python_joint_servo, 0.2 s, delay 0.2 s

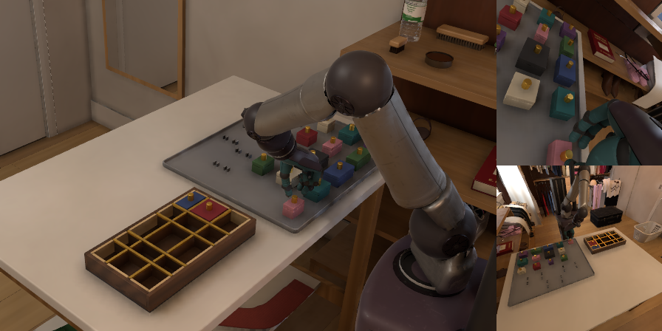R joints -40 35 -56 110 -8 60 112, 406 -133 73, 0 0 -100, -51 -86 0, 20, tips 15 30 125, 24 64 126, 6 64 126, -10 40 66, -22 39 60. Torso joints 585. Base. Camera -55 990 880, 39 -75 -53, -87 -50 6
arm.servo_j([-0.695, 0.618, -0.975, 1.927, -0.133, 1.053, 1.951])
arm.gripper.move(0.020)
arm.move_thumb(0.015, 0.030, 0.125)
arm.move_index(0.024, 0.064, 0.126)
arm.move_middle(0.006, 0.064, 0.126)
arm.move_ring(-0.010, 0.040, 0.066)
arm.move_little(-0.022, 0.039, 0.060)
torso.move(0.585)
base.move(0.000, 0.000, 0.000)

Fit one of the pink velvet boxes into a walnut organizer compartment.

arm.servo_j([-0.665, 0.661, -0.944, 1.935, -0.099, 1.006, 1.956])
arm.gripper.move(0.004)
arm.move_thumb(0.015, 0.036, 0.124)
arm.move_index(0.023, 0.056, 0.125)
arm.move_middle(0.006, 0.057, 0.125)
arm.move_little(-0.021, 0.040, 0.059)
